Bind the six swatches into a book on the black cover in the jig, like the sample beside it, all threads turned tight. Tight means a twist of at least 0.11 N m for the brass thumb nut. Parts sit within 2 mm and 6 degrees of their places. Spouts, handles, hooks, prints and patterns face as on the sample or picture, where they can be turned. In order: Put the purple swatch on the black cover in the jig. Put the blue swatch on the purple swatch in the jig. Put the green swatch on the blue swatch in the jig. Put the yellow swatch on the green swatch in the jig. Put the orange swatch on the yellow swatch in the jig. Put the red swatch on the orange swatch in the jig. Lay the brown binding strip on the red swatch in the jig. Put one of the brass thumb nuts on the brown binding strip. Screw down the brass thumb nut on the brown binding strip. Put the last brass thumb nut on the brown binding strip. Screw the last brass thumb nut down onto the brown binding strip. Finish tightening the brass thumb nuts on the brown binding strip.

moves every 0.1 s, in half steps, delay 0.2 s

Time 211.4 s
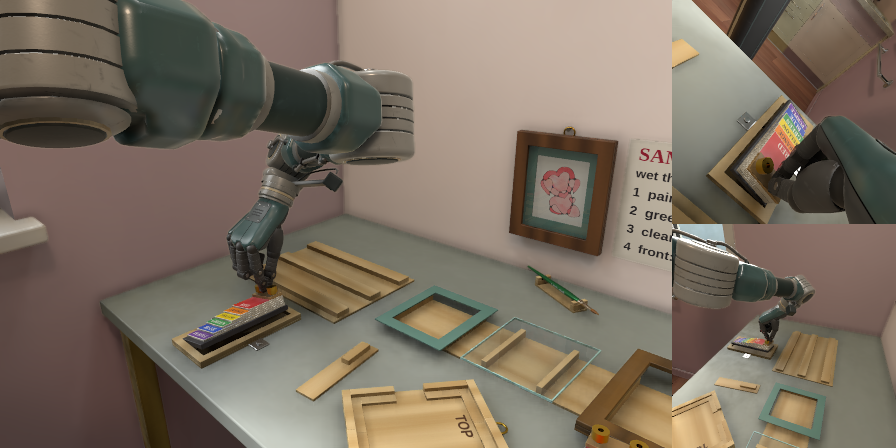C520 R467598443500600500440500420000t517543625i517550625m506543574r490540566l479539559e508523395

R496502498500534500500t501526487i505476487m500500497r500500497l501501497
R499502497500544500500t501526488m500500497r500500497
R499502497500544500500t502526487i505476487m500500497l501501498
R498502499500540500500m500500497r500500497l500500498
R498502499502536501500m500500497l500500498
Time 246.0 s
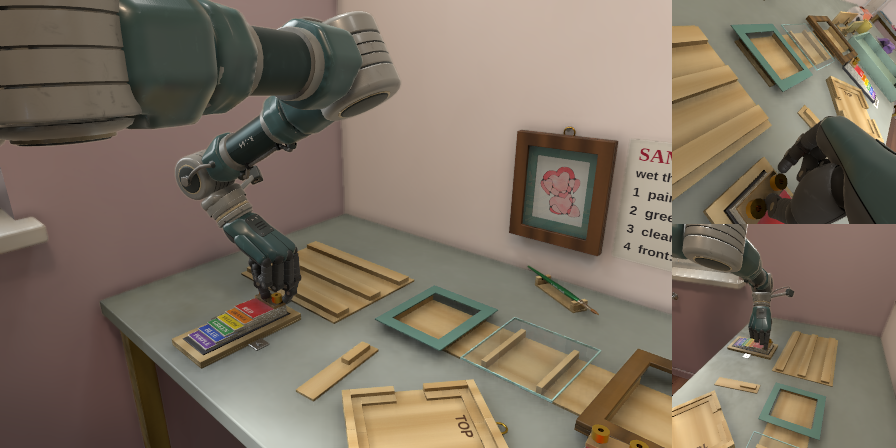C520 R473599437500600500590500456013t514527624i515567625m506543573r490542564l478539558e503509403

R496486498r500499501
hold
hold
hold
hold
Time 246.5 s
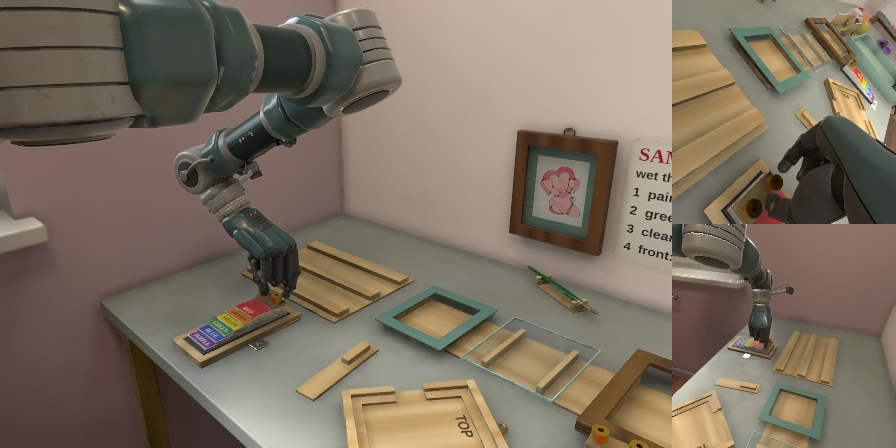C520 R473597437500600500590500456013t514527624i515566625m506543574r490540566l478539559e503508403

R499490497
R499482497
R499478497
R499480497
R499486497
hold
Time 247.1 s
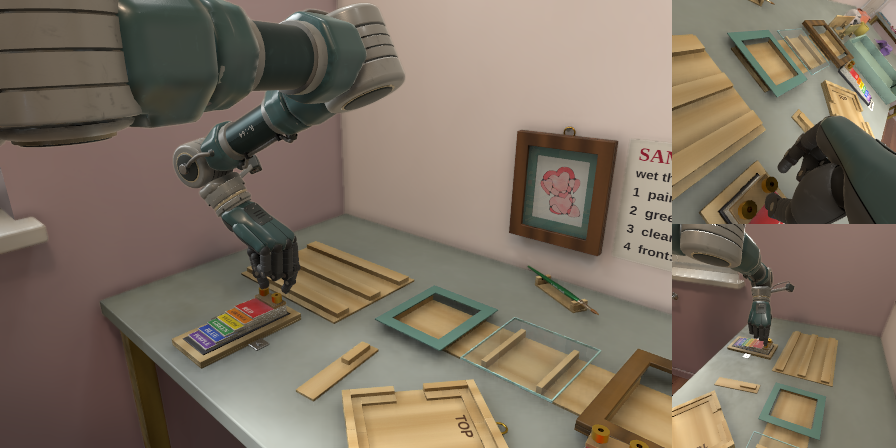C520 R473594437500600500590500456013t514527624i515566625m506543574r490540566l478539559e504507402

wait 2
Rt501499500i500502500m500500501
Rt500491502i500512502m499501512
Rt500477502i502524502m499512533
Rt500467500i506532500m498542547
Rt501470497i505524497m500555538
Ri506515497m501545517
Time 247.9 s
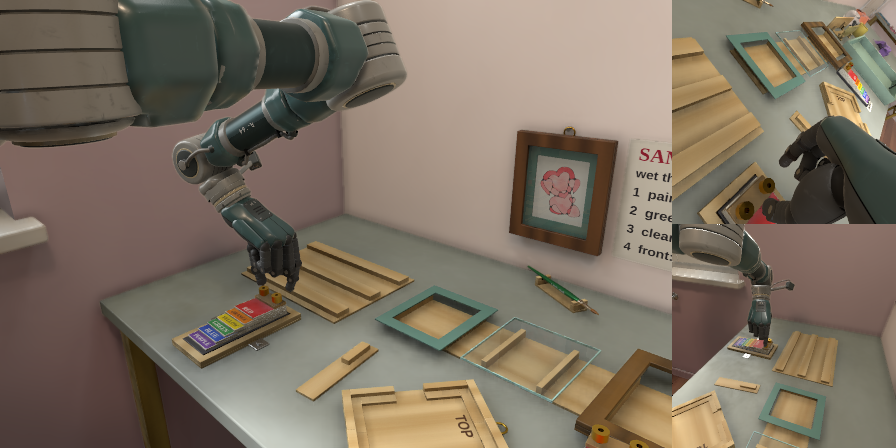C520 R473593437500600500590500456029t515518626i516579627m505544588r490540566l478539559e505506402

Rt500492498m502526502
Rm501512499
hold
hold
R498500499501494498500t500505501i500492501m500493500
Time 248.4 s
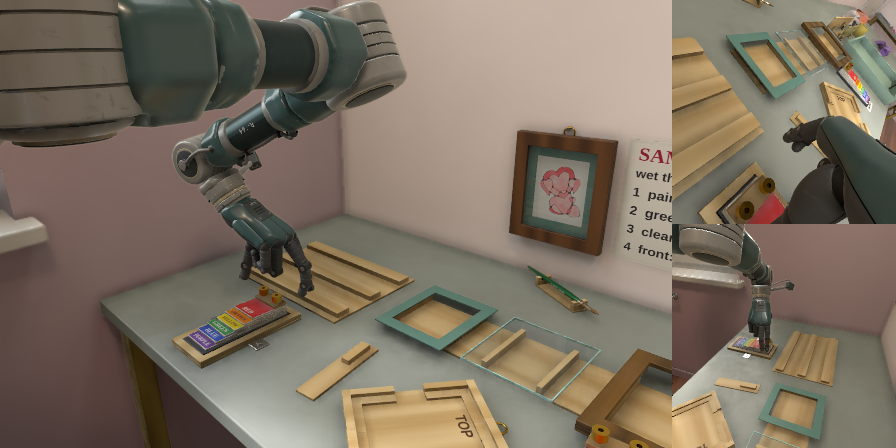C520 R473593437500600500590500456096t515488623i523606624m506604625r490540566l478539559e505506402

R498500499501490498500t500511501i500487501m500488500
R498500499500488500500t500515501i500487500m500488500
R498500499500488500500t500513500i500489500m500488500
R500500500502488501500t500512500i500488500m500488500
R498500499500488500500t500513500i500488500m500488500
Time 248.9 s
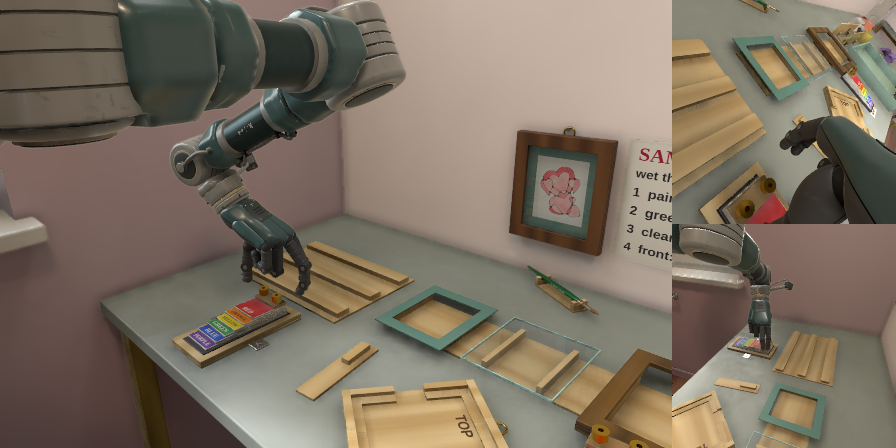C520 R473593437500600500592500461081t515498624i523593625m506595625r490540566l478539559e504506402

R501500498500488500500t500513500i500489500m500488500
R498502499500486500500t500511500i500488500m500488500
R498502499500488500500t500510500i500488500m500488500
R498500499501488498500t500509500i500493500m500489500e500494500
R498500499501488498500t500508500i500495500m500495500
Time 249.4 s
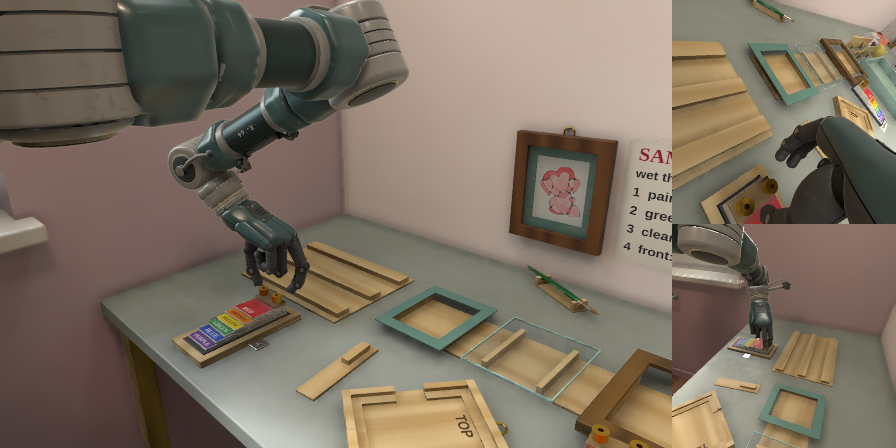C520 R473593437500600500596500472043t515518624i523575626m506576625r490540566l478539559e505506402

R498500499502488501500t500503500i500497500m500496500
R498502499500488500500i500499500m500499500
R501500498500488500500t501508498i500495499m500494498r500500499
R498500499500486500500t500502500i500499500m500499500r500499500
R498500499500488500500t500507498i500496499m500497499r500500499l501500500
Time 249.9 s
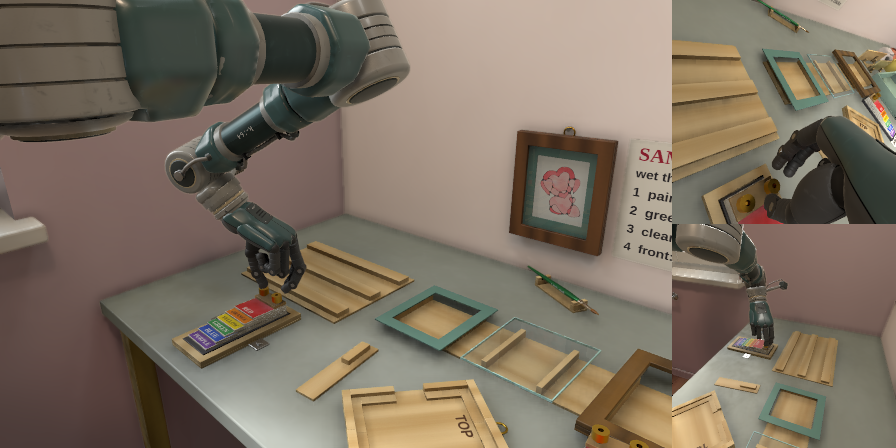C520 R473594438500600500598500482024t515526624i523566626m506566625r490540566l478539559e505505402

Rt499498501i500502500m500502501r500500501
hold
hold
R499504497t500497500i500502500m500502500
R499510497
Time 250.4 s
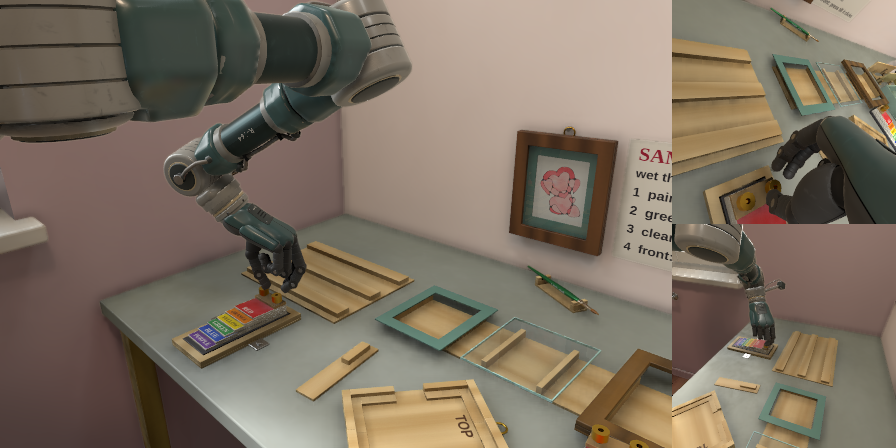C520 R473594438500600500599500490020t515530624i523564625m506564625r490540566l479539559e506505401

R499514497
R499514497
R497514496
R497512496502498501500t500503500i500499500m500498500
R498508499t500505500i500497500m500495500
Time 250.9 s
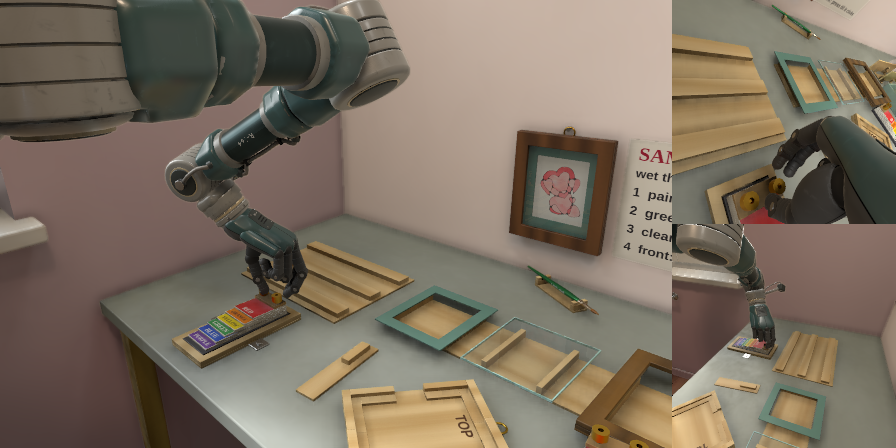C520 R473597438500600500599500489024t515527624i523566625m506566625r490540566l479539559e505506402

hold
R499500497t500504500i500496500m500495500
Rt500504500i500496500m500495500
Rm501500500
R499500497500504500500t500499500i500496500
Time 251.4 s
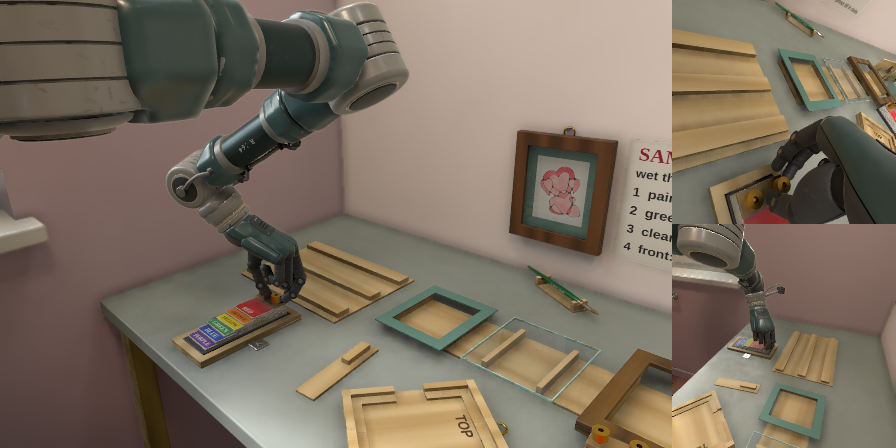C520 R473599438500600500600500490016t515532624i523563625m506562625r490540566l479539559e505507402

R499500497500516500500i500496500m500501499
R499500497500532500500
R501498498500546500500i500496500
R501498498498554499500i500496500
R501498498498550499500i500496500
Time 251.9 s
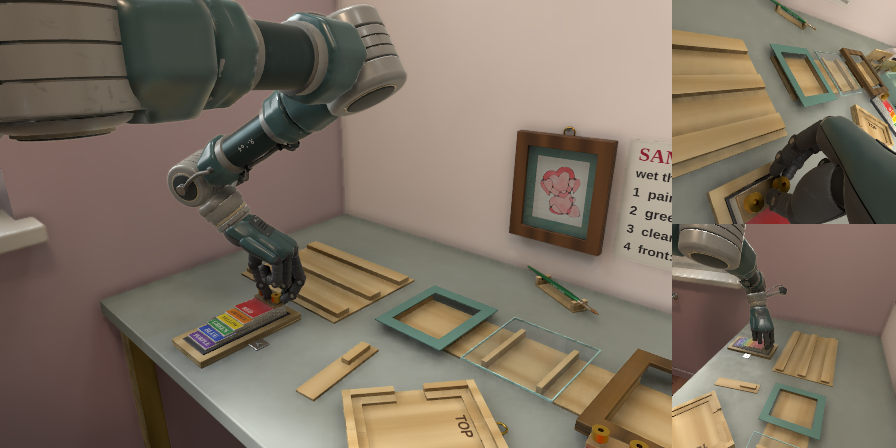C520 R473599438500600500598500480013t515532624i523557625m507562625r490540566l479539559e504508402

R499500497500542500500i500495500
R499498497500524500500t501507498i500498499m500497499r500500499
R499498497t502519494i498493497m499491497r500500497l500500498
Rt503527490i497490495m499487495
Rt502523491m499487494r500500497l500500497
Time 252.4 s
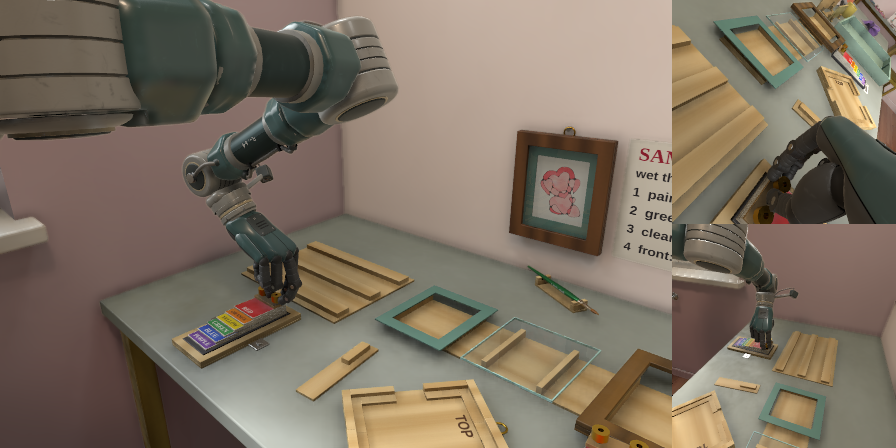C520 R474599438500600500583500445009t515533624i524551625m506562625r490540566l479539559e502510403

Rt501522490m500485493r500500497
Rt501523489i498491495m500483492r500500497l501501498
R499498497500510500500m499483492r500500497l501501498
R499498497500526500500t499521491m498482492r500500497l500501498e496500503
R500498496500536500500i498493497m498481491l500500498
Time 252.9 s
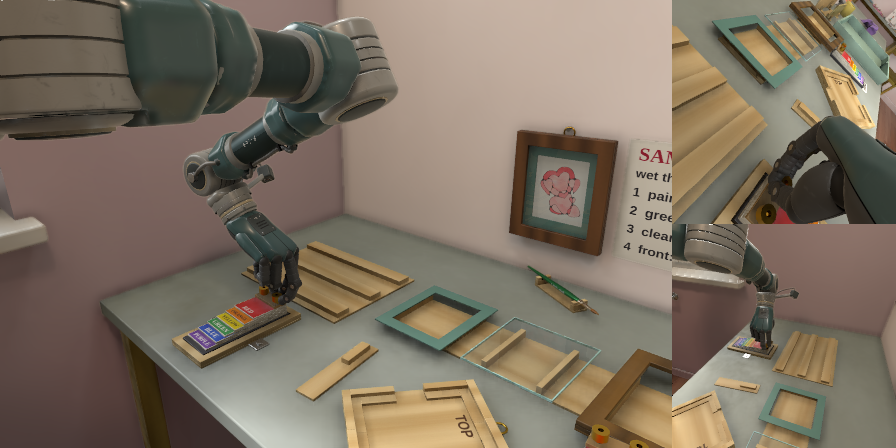C520 R474599438500600500583500445000t518541622i522546622m507561625r490540561l479540556e502510403

R498498495500536500500r500501497l500500498
R496498494500526500500
R495500496500514500500t501524489i499493497l500501498
hold
Rr499501499
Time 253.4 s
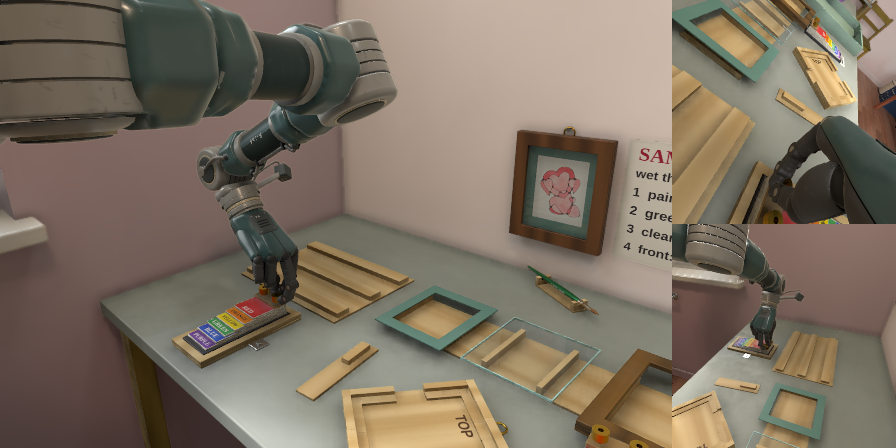C520 R474599438500600500567500426000t516539623i520544621m508561625r491541557l479541552e502511403

R496498494
R496498494500502500500
R496498494500516500500t503526488r500502499
R498500495499532502500
R498500495499536502500
R496500494499532502500
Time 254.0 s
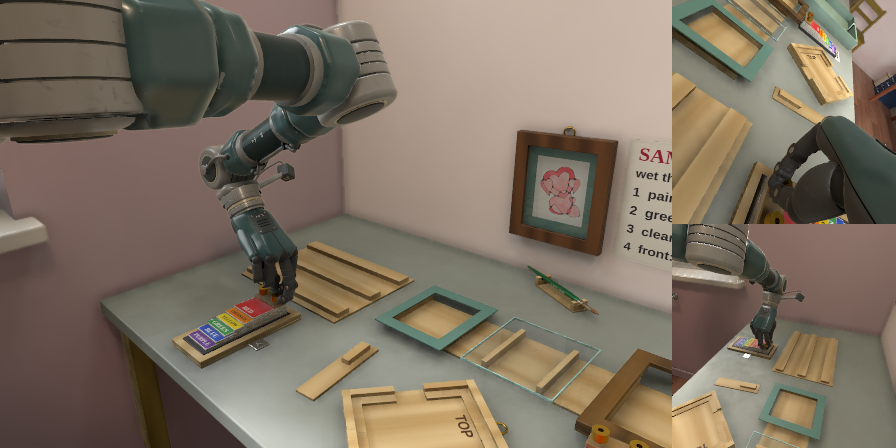C520 R474599438501600500563500422000t515539623i521543622m508561625r490542556l478542551e502511403

R495498493500520500500
hold
Rt507527488m496480491
hold
hold
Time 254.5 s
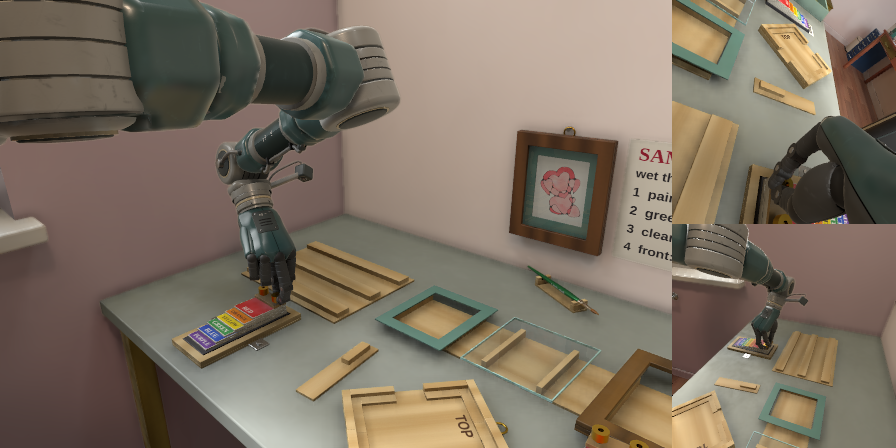C520 R475599438501600500544500410000t513538623i521543622m509561625r490543556l478542551e503512402

hold
Rt504515495i500497499m502490496
Rt500501500i499500500m501500500
R495498496t500499500i500501500m501501500
Rt500499500i500502500m500502500
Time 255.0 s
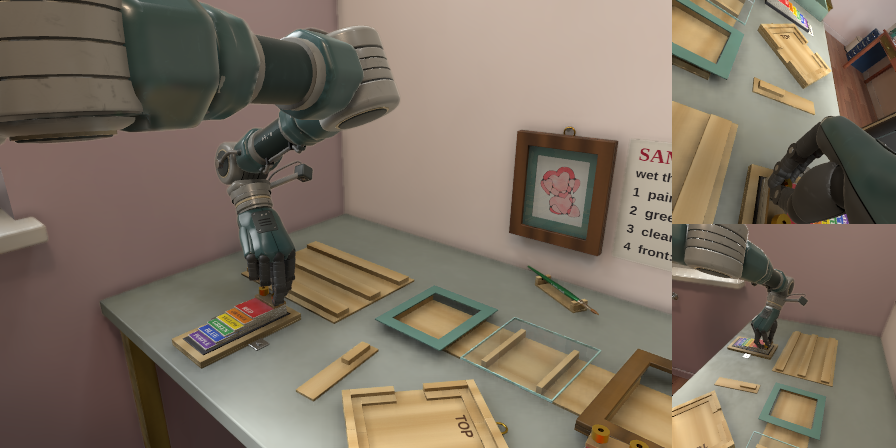C520 R475599438500600500544500410000t513537624i521544622m503560626r490543556l478542551e503512402

Rt501499499i500503500m500502499
Rt501498499i500504500m499503499
Rt501493500i501515502m500508500r500498504l500500502
Rt502493501i502520503m502507500l500499503
Ri503527504m503503500r500498507l501498506
